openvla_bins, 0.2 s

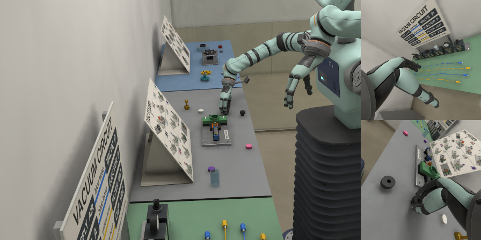R 217 -47 2149, 7 90 44, -52 41 -75, 21, tips 13 23 105, 20 56 105, 5 57 105. L 309 -59 1186, 7 90 43, 73 -34 60, 81, tips 13 10 103, 18 -89 104, 3 -90 105. Base. Camera 922, -7 -90 -43

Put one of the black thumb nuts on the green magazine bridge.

128 128 128 128 128 128 16 128 128 128 128 128 128 128 127 128 128 128 128 128 128 128 255 128 128 128 128 128 128 128 128 128 128 128 128
